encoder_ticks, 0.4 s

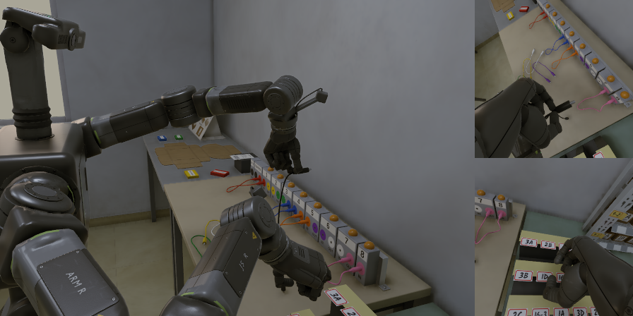R joints 65 68 -63 125 51 -72 83, 465 -258 192, 11 30 -95, 94 -34 0, 12, tips 17 28 106, 18 66 108, 6 43 74, -10 40 66, -21 39 59. L joints 108 -3 -90 53 84 -107 145, 572 -19 330, 20 -34 -92, -5 -94 33, 0, tips 18 -38 106, 19 -55 108, 6 -45 64, -10 -43 56, -22 -42 51. Torso joints 313. Base. Camera 147 -799 652, 31 90 -30, 95 -33 1
2789,2825,1331,3465,2629,1231,2993,12,17,28,106,18,66,108,6,43,74,-10,40,66,-21,39,59,3279,2017,1027,2646,3000,830,3695,0,18,-38,106,19,-55,108,6,-45,64,-10,-43,56,-22,-42,51,313,0,0,2048

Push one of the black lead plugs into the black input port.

2790,2821,1330,3463,2628,1228,2994,12,17,28,106,17,66,108,6,44,74,-10,40,66,-21,39,59,3279,2019,1027,2645,3000,830,3693,0,18,-41,104,19,-52,106,6,-45,64,-10,-43,56,-21,-41,52,313,2,3,2048
